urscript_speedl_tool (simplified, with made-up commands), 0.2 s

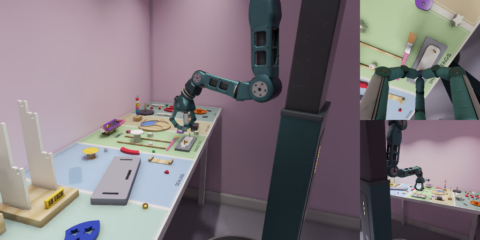R 25 365 1018, -1 100 0, 93 0 -37, 10, tips 0 -13 136, 12 7 136, -11 6 136. Base. Camera 428, 1 30 95, 100 -3 0

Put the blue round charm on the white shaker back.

speedl(in_tool([0.102, 0.036, 0.038, -0.02, 0.00, 0.43]), a=5)
rq_move(255)
set_thumb([0.000, 0.000, 0.000])
set_index([0.000, 0.000, 0.000])
set_middle([0.000, 0.000, 0.000])
set_base([0.000, 0.000, 0.00])
